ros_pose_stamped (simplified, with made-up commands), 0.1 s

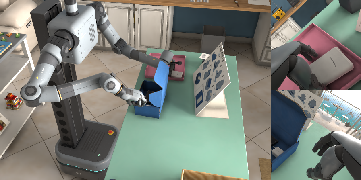R 481 -246 972, 5 22 -97, 97 22 10, 44, tips 16 17 124, 26 77 125, 6 77 124, -13 40 67. L 566 310 800, 2 0 -100, 2 -100 0, 81, tips 17 2 124, 28 -96 125, 6 -95 124, -13 -41 67. Base. Camera 822 -1305 1985, -24 73 -64, 96 29 -2
right_pose: {position: {x: 0.4814, y: -0.2463, z: 0.9725}, orientation: {x: -0.615, y: -0.780, z: -0.103, w: 0.052}}
right_gripper: {position: 0.0436}
right_thumb: {thumb_x: 0.0165, thumb_y: 0.0168, thumb_z: 0.1237}
right_index: {index_x: 0.0263, index_y: 0.0768, index_z: 0.1247}
right_middle: {middle_x: 0.0056, middle_y: 0.0769, middle_z: 0.1244}
right_ring: {ring_x: -0.0131, ring_y: 0.0403, ring_z: 0.0665}
left_pose: {position: {x: 0.5656, y: 0.3095, z: 0.8001}, orientation: {x: 1.000, y: 0.011, z: 0.008, w: 0.002}}
left_gripper: {position: 0.0811}
left_thumb: {thumb_x: 0.0167, thumb_y: 0.0021, thumb_z: 0.1236}
left_index: {index_x: 0.0280, index_y: -0.0955, index_z: 0.1251}
left_middle: {middle_x: 0.0056, middle_y: -0.0955, middle_z: 0.1242}
left_ring: {ring_x: -0.0131, ring_y: -0.0405, ring_z: 0.0665}
base: {forward: 0.0000, left: 0.0000, turn_left: 0.000}

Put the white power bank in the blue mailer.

right_pose: {position: {x: 0.4821, y: -0.2456, z: 0.9723}, orientation: {x: -0.615, y: -0.780, z: -0.103, w: 0.052}}
right_gripper: {position: 0.0435}
right_thumb: {thumb_x: 0.0166, thumb_y: 0.0169, thumb_z: 0.1237}
right_index: {index_x: 0.0267, index_y: 0.0765, index_z: 0.1247}
right_middle: {middle_x: 0.0056, middle_y: 0.0770, middle_z: 0.1250}
right_ring: {ring_x: -0.0134, ring_y: 0.0408, ring_z: 0.0662}
left_pose: {position: {x: 0.5658, y: 0.3097, z: 0.7975}, orientation: {x: 1.000, y: 0.011, z: 0.007, w: 0.005}}
left_gripper: {position: 0.0756}
left_thumb: {thumb_x: 0.0167, thumb_y: -0.0019, thumb_z: 0.1236}
left_index: {index_x: 0.0280, index_y: -0.0926, index_z: 0.1251}
left_middle: {middle_x: 0.0056, middle_y: -0.0905, middle_z: 0.1252}
left_ring: {ring_x: -0.0133, ring_y: -0.0406, ring_z: 0.0660}
